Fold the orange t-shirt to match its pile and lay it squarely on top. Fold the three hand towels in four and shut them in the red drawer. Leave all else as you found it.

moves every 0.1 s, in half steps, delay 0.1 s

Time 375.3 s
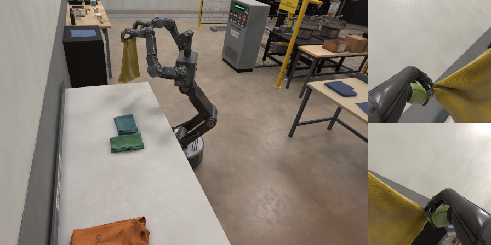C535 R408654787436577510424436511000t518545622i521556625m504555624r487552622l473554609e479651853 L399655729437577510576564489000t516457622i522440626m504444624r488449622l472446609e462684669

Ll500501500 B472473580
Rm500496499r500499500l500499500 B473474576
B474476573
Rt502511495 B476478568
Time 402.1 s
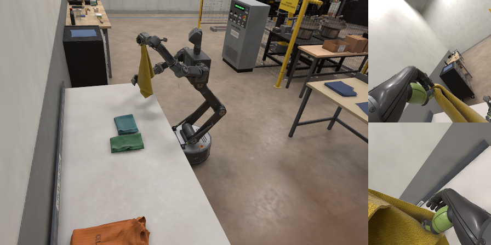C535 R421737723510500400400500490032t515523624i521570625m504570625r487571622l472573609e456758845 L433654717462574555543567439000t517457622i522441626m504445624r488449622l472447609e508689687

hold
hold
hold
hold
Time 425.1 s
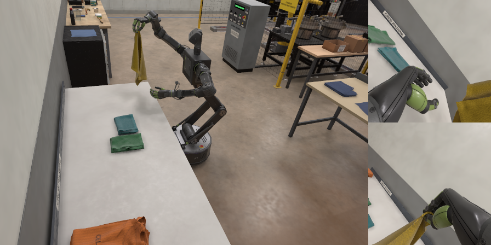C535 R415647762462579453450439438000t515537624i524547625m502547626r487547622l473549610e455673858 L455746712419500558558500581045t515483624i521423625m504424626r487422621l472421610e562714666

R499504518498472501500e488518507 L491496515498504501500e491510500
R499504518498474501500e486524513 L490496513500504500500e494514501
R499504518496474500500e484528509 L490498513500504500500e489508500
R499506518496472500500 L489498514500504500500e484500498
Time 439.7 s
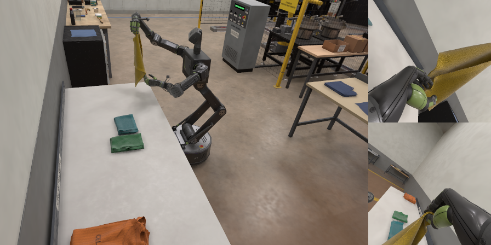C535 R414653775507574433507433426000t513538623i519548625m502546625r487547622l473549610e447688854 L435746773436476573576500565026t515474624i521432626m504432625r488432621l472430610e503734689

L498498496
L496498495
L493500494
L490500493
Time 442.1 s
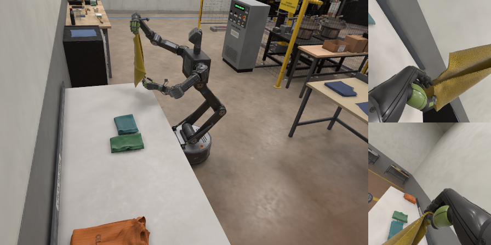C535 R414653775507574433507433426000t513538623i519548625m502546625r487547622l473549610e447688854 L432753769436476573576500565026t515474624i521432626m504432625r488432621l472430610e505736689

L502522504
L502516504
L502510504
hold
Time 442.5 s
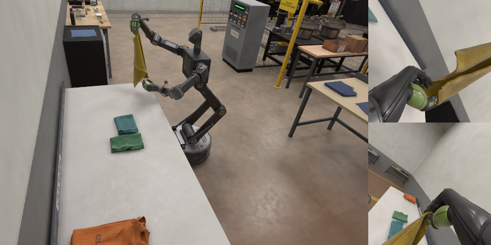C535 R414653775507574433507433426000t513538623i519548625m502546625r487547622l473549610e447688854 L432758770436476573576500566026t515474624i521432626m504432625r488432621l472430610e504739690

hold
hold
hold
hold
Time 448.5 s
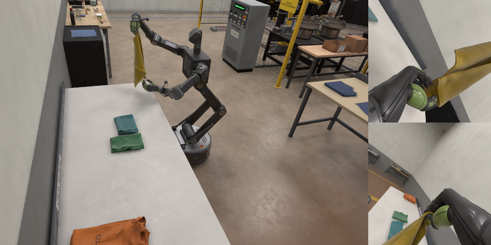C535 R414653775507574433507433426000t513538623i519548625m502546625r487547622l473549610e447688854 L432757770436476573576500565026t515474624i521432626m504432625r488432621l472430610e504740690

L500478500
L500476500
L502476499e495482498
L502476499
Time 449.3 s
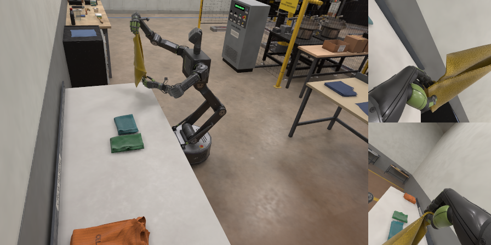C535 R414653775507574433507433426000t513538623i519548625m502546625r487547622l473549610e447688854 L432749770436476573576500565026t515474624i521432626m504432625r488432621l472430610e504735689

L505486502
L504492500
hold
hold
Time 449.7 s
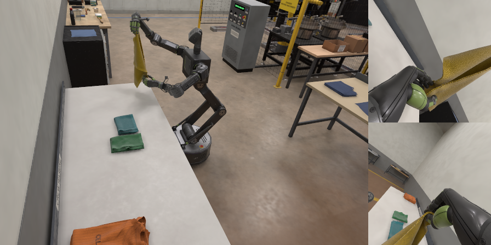C535 R414653775507574433507433426000t513538623i519548625m502546625r487547622l473549610e447688854 L432747770436476573576500566026t515474624i521432626m504432625r488432621l472430610e504734688

hold
hold
hold
hold
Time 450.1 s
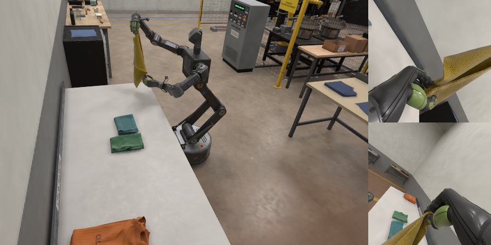C535 R414653775507574433507433426000t513538623i519548625m502546625r487547622l473549610e447688854 L432747770436476573576500566026t515474624i521432626m504432625r488432621l472430610e504734688

hold
hold
hold
hold
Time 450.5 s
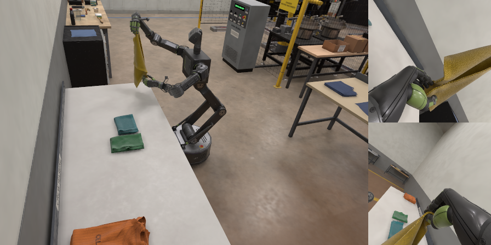C535 R414653775507574433507433426000t513538623i519548625m502546625r487547622l473549610e447688854 L432747770436476573576500566026t515474624i521432626m504432625r488432621l472430610e504734688

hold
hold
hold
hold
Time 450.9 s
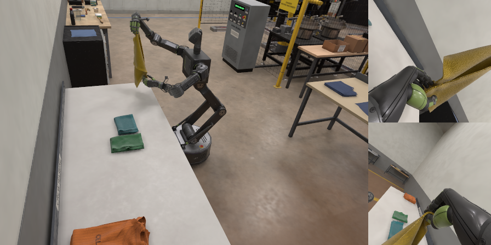C535 R414653775507574433507433426000t513538623i519548625m502546625r487547622l473549610e447688854 L432747770436476573576500565026t515474624i521432626m504432625r488432621l472430610e504734688

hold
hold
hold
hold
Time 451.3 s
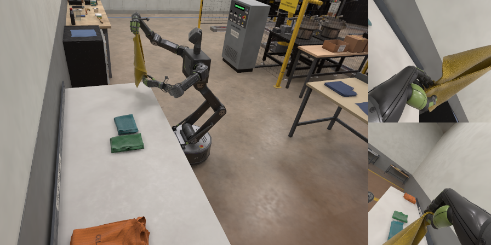C535 R414653775507574433507433426000t513538623i519548625m502546625r487547622l473549610e447688854 L432747770436476573576500565026t515474624i521432626m504432625r488432621l472430610e504734688

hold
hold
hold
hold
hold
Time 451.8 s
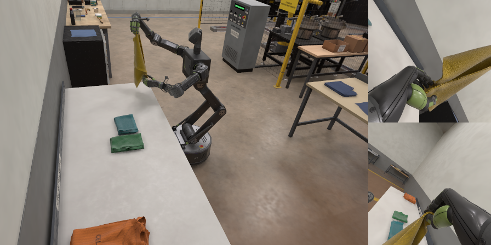C535 R414653775507574433507433426000t513538623i519548625m502546625r487547622l473549610e447688854 L432747770436476573576500565026t515474624i521432626m504432625r488432621l472430610e504734688

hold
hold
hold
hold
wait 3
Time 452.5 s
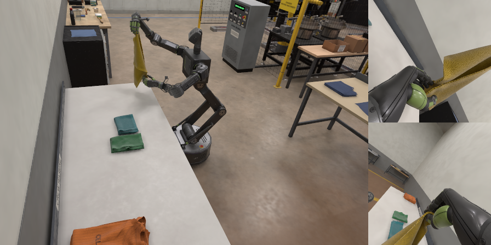C535 R414653775507574433507433426000t513538623i519548625m502546625r487547622l473549610e447688854 L432747770436476573576500566026t515474624i521432626m504432625r488432621l472430610e504734688

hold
L503496503t500498500i500503499m500502500r500502500l500502500
L505496502i500504499m500501500r500506500l500506500
L506496504t501491498i500507498m500502499r500506500
L506498504t500497500i500504500m500504500
L506498504
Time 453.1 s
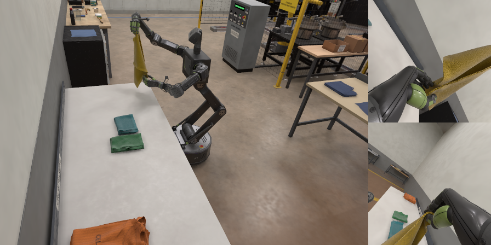C535 R414653775507574433507433426000t513538623i519548625m502546625r487547622l473549610e447688854 L433746771436476573576500566018t516469623i521438624m504434625r488438621l472435610e504734688

L507496501t499500502i500502501m500503501r500503500l500503500
L507496501i500503500m500504500
L505496502t500497500i500504500m500505500r500504500l501504500
L506498504t500494500i500503500m500505500
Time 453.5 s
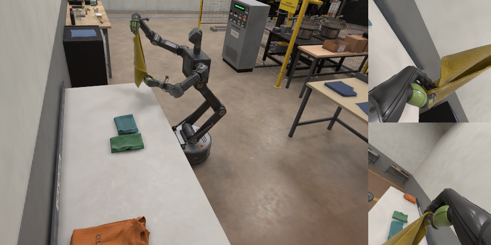C535 R414653775507574433507433426000t513538623i519548625m502546625r487547622l473549610e447688854 L434746771436476573576500566013t515468625i521441625m504439625r488441621l472438610e504734688

L506496504t501491497i500503499m500501499r500504500l500505500
L506496504t501483494i500508497m500503498r500504500l500505500
L505496502t502478491i499512496m500505498r500504500
hold
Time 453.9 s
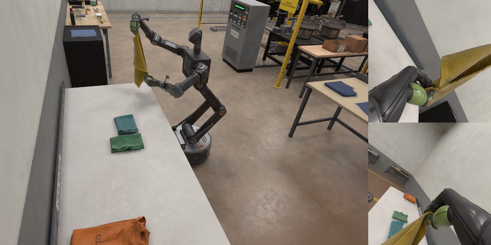C535 R414653775507574433507433426000t513538623i519548625m502546625r487547622l473549610e447688854 L434746772436476573576500565001t516459622i521444624m504443624r488445621l472444610e504734689

Lt502483493
Lt502483493r500501500l500501500
Lt502482493i500512496m500504499r500502500l500502500
hold
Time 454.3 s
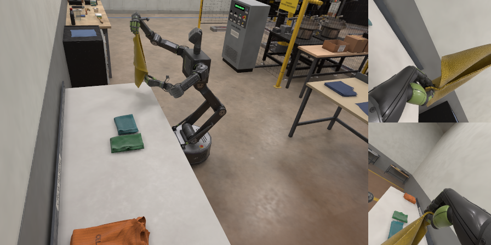C535 R414653775507574433507433426000t513538623i519548625m502546625r487547622l473549610e447688854 L435746772436476573576500565000t515458623i521444625m504445624r488448621l472446610e504734689

Lt502482492m501505498
Lt502481492i498513495m501505498r500501500l500501500
Lr500501500l500501500
hold
Lr500501500
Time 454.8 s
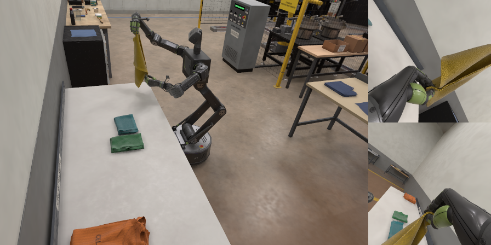C535 R414653775507574433507433426000t513538623i519548625m502546625r487547622l473549610e447688854 L435746772436476573576500566000t515457623i521444626m504445625r488449621l472447610e504734689

Ll500501500
Li500514495
hold
Lm500506498
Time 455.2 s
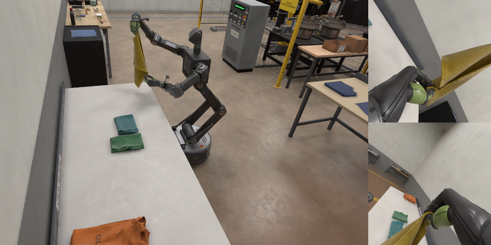C535 R414653775507574433507433426000t513538623i519548625m502546625r487547622l473549610e447688854 L435746772436476573576500566000t515457623i521444626m504445625r488450621l472448610e504734689

hold
hold
Lt502480491r500501500
hold
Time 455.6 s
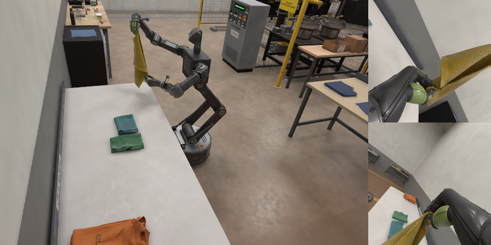C535 R414653775507574433507433426000t513538623i519548625m502546625r487547622l473549610e447688854 L435746772436476573576500566000t516458623i523445626m504446625r488450621l472449610e504734689

Ll500501500
Li497514494
hold
hold
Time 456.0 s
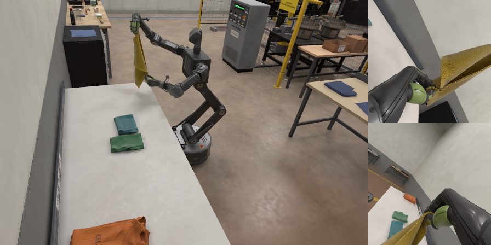C535 R414653775507574433507433426000t513538623i519548625m502546625r487547622l473549610e447688854 L435746772436476573576500566000t516458623i523445626m504446625r488451621l472449610e504734689

hold
hold
hold
hold
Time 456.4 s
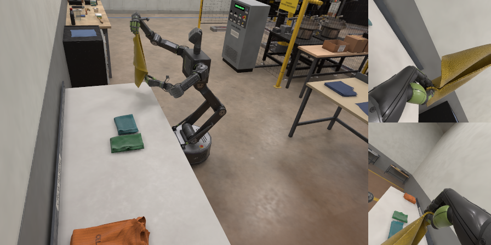C535 R414653775507574433507433426000t513538623i519548625m502546625r487547622l473549610e447688854 L435746772436476573576500566000t515458623i520444626m504446625r488451621l472450610e504734689

hold
hold
hold
hold
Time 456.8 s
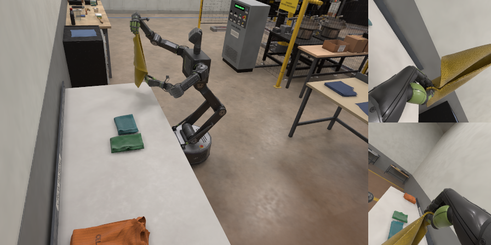C535 R414653775507574433507433426000t513538623i519548625m502546625r487547622l473549610e447688854 L435746772436476573576500566000t515458623i520444626m504446625r488451621l472450610e504734689

R502498504500504500500 L509494490497504497500
R501500508500510500500 L514490478491510495500e522464471
R502502514502516499500 L520484467486514493500
R501504517502518499500 L524478461483518490500
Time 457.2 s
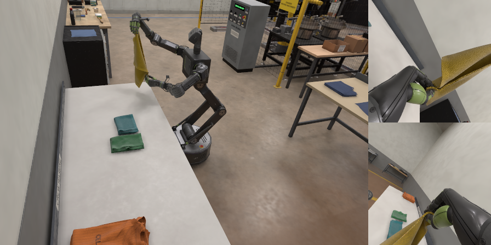C535 R414653775505574433505433426000t513538623i519548625m502546625r487547622l473549610e446689856 L435745771438478575577500564000t515458623i520444626m504446625r488451621l472450610e506731685

R499506518500520500500 L526476456479518487500
R499506518501522502500 L524474455479520487500
R499504518503522501500i500486494 L521472458482520488500
R500506515502520499500 L519472459480520489500
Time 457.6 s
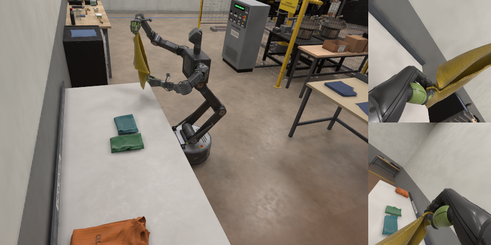C535 R413654779494575434494433426000t513538623i519548625m502547625r487547622l473549610e447692864 L441741761448496585585501552000t515458623i520445626m504446625r488451621l472450610e520718674

R502506514500520500500e509502535 L518472461477518493500
R502508514502518499500 L514470463475514493500
R502506514502516499500 L513466464474512496500
R501508513500514500500 L511462465474512501500
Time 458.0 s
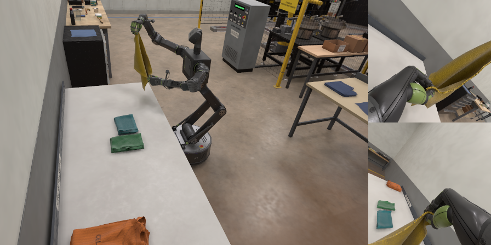C535 R412656782486575436483434426000t513538624i521548625m502547625r487547622l473549610e448693872 L445737754459511590591502541000t515458623i520445626m504446625r488451621l472450610e536707669

R499510513500514500500 L506462464472512501500
R500512511502514499500 L504460465472512501500
R501510513502514499500 L503456466472512501500
R503510512502514499500 L503456466472512501500
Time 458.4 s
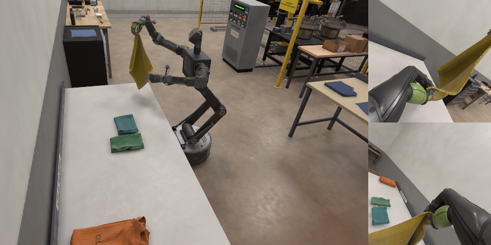C535 R411659785478576439474435429000t513538624i521548625m502547625r487547622l473549610e450694877 L447729745468531589595509531000t515458623i520445626m504446625r488451621l472450610e546699668

R503512512502514499500 L503456466471512499500e522470506
R502514510502514499500 L500456465471512499500
R502514510502516499500 L498458466472512501500
R502514510502516499500 L499458468472512501500e502500499
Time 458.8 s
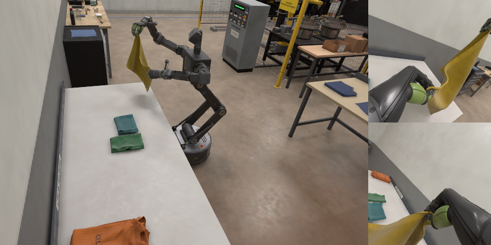C535 R411662787473577442467436431000t513538624i521548625m502547625r487547622l473549610e451694881 L448722738475548584597514521000t515457623i520445626m504446625r488451621l472450610e551692669

R502514510502514499500 L500462470472510501500e499504498
R502516510502514499500 L501464471472506501500m501505497e498498501
R503518512502516499500 L502466471472500506500e504486505
R503518512502518499500 L502466471473494508500
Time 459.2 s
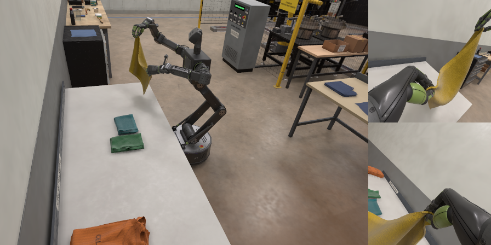C535 R411666789467578447458437434000t513538624i521549625m502547625r487547622l473549610e453695885 L447714729481566573598518510000t515457623i520444626m504446625r488451621l472450610e551692669

R505522511502518499500 L502466471474490509500
R505522511502518499500 L501470473474490509500
R502524510502518499500 L499470474474490509500e505492502
R502524510502518499500 L499472472473490508500
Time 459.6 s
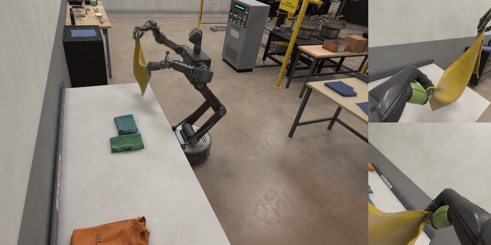C535 R411671791460579453449438440000t513538624i521549625m502547625r487547622l473549610e455695888 L447707722472577557596526511000t515457623i520444626m504446625r488451621l472450610e555688671

R502528510502518499500 L499474472473490508500
R504528509501518497500 L500472476474490509500
R506526508501516497500 L502476479474490509500e501498502
R505526507502518499500e504496505 L501478482474490509500
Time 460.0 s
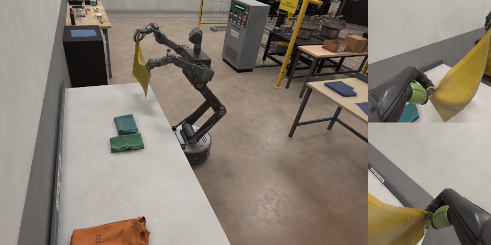C535 R410677793455579459441439447000t513538624i521549625m502547626r487547622l473549610e455696890 L446702715464585538593534513000t515457623i520444626m504446625r488451621l472450610e556686671

R504524505502518499500 L499480483475486509500
R507520506502518499500 L500480485478482510500
R507524506501518497500 L501484488480480509500e497490503
R506524504501520497500 L501484488482478508500e490496502
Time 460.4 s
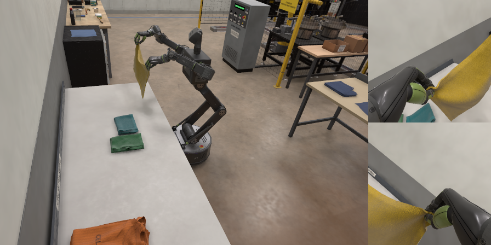C535 R411682794451580465435440453000t513538624i521549625m502547626r487547622l473549610e456695890 L446698710457588520590541515000t515457623i520444626m504446625r488451621l472450610e556684672

R503526503501520497500 L500486489482478508500
R505524502502518499500 L500486489480478509500
R506524504502518499500 L500486491480478509500
R506522504501518497500 L500488496482480508500
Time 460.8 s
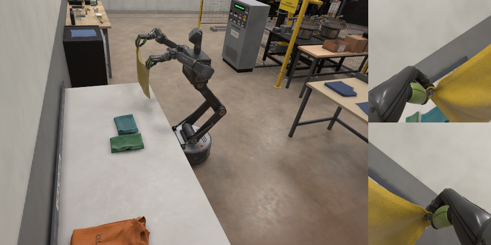C535 R412689795448581473428441464000t513538624i521549625m502547626r487547622l473549610e455695888 L445695706449586498583550523000t515457623i520444626m504445625r488451621l472450610e554682673

R506518504501516497500 L501492497485484506500
R503512503502512499500 L501494497489488505500
R503504501 L502496499493492503500
Lt503481492
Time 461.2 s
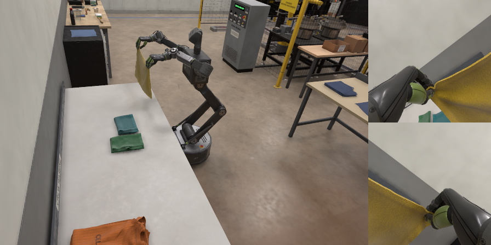C535 R412693796446582480423442471000t513538624i521549625m502547626r487547622l473549610e453695885 L445694705446583483578556527000t515457623i520444626m504445625r488451621l472450610e552679675

hold
hold
hold
hold
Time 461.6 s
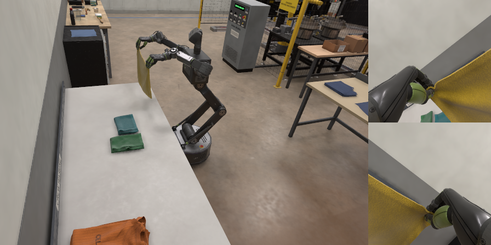C535 R412693796446582481423442472000t513538624i521549625m502547626r487547622l473549610e453695885 L445693704446582480577558528000t515457623i520444626m504445626r488451621l472450610e551678675

R503500501
L503496503
hold
hold
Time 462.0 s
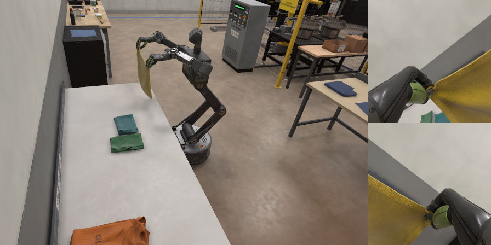C535 R412693796446582481423442472000t513538624i521549625m502547626r487547622l473549610e453695885 L445693705446582480577557528000t515457623i520444626m504445626r488451621l472450610e551678675

hold
hold
hold
hold
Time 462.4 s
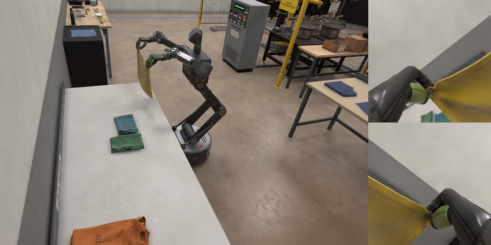C535 R412693796446582481423442472000t513538624i521549625m502547626r487547622l473549610e453695885 L445693705446582480577558527000t515457623i520444626m504445626r488451621l472450610e551678675

hold
hold
hold
hold
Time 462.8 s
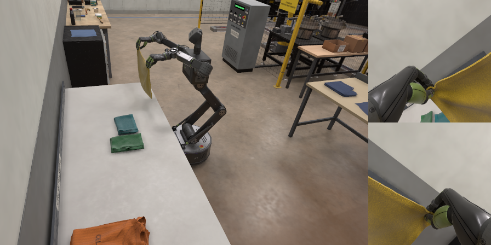C535 R412693796446582481423442472000t513538624i521549625m502547626r487547622l473549610e453695885 L445693705446582480577558527000t515457623i520444626m504445626r488451621l472450610e551678675

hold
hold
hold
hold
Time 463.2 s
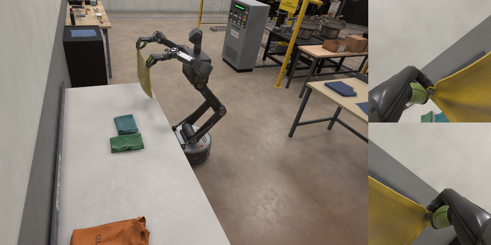C535 R412693796446582481423442472000t513538624i521549625m502547626r487547622l473549610e453695885 L445693705446582480577558527000t515457623i520444626m504445626r488451621l472450610e551678675

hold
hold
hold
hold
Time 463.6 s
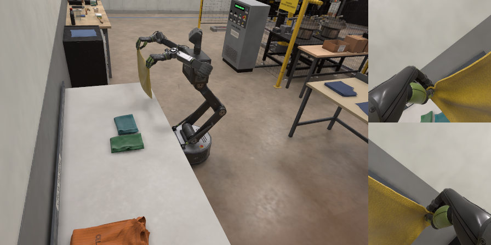C535 R412693796446582481423442472000t513538624i521549625m502547626r487547622l473549610e453695885 L445693705446582480577558527000t515457623i520444626m504445626r488451621l472450610e551678675

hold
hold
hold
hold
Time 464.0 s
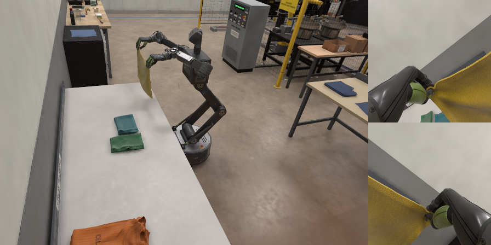C535 R412693796446582481423442472000t513538624i521549625m502547626r487547622l473549610e453695885 L445693705446582480577558527000t515457623i520444626m504445626r488451621l472450610e551678675

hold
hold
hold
R508508503 L508508503
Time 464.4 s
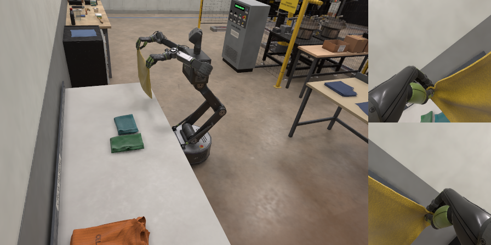C535 R412693796446582481423442472000t513538624i521549625m502547626r487547622l473549610e453695885 L445693705446582480577558527000t515457623i520444626m504445626r488451621l472450610e551678675

R516522506499500498500 L515520504
R520536511 L522536506502500499500
R523544512 L525544507501500497500
R519550509 L521550508e509516492
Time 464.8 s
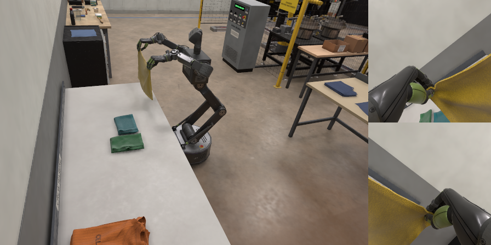C535 R415698797446582480423443472000t513538624i521549625m502547626r487547622l473549610e453697887 L447698705446582481577557528000t515457623i520444626m504445626r488451621l472450610e553681674

R514550507501500497500 L516550506e506516493
R509550505 L511550504501500497500e501516493
R505550502501500497500 L507552501
R498552501502500495500e501516506 L499552498502500495500
